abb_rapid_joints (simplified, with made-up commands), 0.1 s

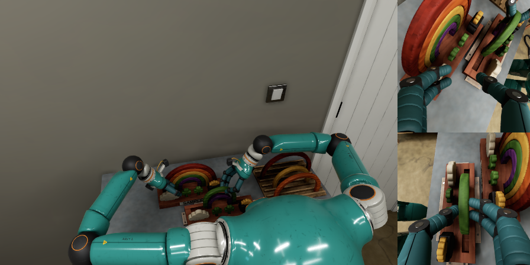R joints 83 43 -63 117 -91 62 -94, 353 74 118, -7 57 -82, 100 6 -4, 11, tips 0 -14 144, 12 15 146, -12 14 147. L joints 25 81 -9 115 -69 73 -116, 388 277 114, 9 -58 -81, -86 -46 23, 40, tips 0 29 146, 12 -28 147, -12 -28 147. Torso joints 473. Base. Camera -372 332 1016, 76 -16 -63, -21 -98 -1
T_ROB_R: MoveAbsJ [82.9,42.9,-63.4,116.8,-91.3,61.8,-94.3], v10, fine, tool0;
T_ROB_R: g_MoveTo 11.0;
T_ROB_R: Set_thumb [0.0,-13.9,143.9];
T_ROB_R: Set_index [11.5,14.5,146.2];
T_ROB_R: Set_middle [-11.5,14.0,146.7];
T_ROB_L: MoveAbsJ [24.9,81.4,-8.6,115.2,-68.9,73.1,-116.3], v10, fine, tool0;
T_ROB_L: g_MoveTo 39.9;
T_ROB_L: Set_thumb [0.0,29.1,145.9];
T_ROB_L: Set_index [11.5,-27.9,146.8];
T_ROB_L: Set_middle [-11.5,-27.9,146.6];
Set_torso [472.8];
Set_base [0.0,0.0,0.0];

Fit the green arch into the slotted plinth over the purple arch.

T_ROB_R: MoveAbsJ [83.5,43.3,-64.4,117.0,-91.0,60.8,-94.1], v40, fine, tool0;
T_ROB_R: g_MoveTo 0.6;
T_ROB_R: Set_thumb [0.0,13.2,128.8];
T_ROB_R: Set_index [11.5,-11.4,133.1];
T_ROB_R: Set_middle [-11.5,-13.0,132.7];
T_ROB_L: g_MoveTo 40.0;
T_ROB_L: Set_thumb [0.0,29.2,145.9];
T_ROB_L: Set_index [11.5,-28.0,146.7];
T_ROB_L: Set_middle [-11.5,-28.0,146.6];
Set_base [-0.1,0.0,0.0];
